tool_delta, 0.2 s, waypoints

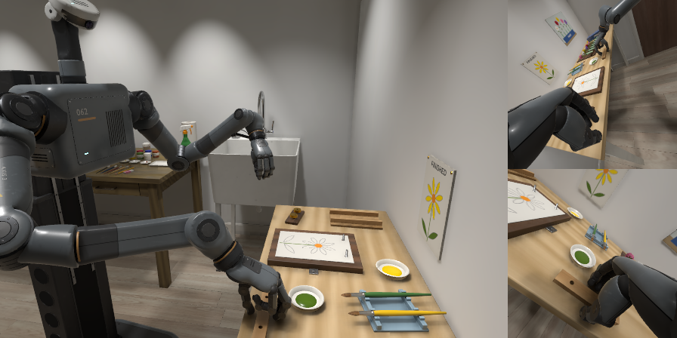R 14 469 544, 5 100 0, 98 -5 -18, 40, tips 17 19 124, 26 75 125, 6 75 124, -13 40 67. L 17 346 1120, 0 100 -1, -38 1 92, 14, tips 16 -31 124, 25 -62 125, 6 -62 125, -14 -62 121. Base. Camera 487, 0 28 96, 100 2 0

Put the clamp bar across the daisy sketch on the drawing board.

R500500503500500499495t500503500i500497500m500497500r500500499 L500499500500500500501t500500500i500500500m500500500r500499500 B500500500
